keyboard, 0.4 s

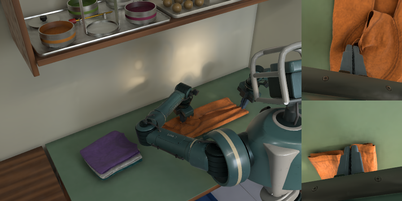R 427 1050 1353, -17 98 10, 50 17 -85, 2. L 113 1041 1251, 2 97 24, 48 20 -85, 2. Base. Camera 1075, -2 59 80, 100 4 0

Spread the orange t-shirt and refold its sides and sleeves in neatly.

R> a2 r1 w2 z15 L> a2 w2 z14
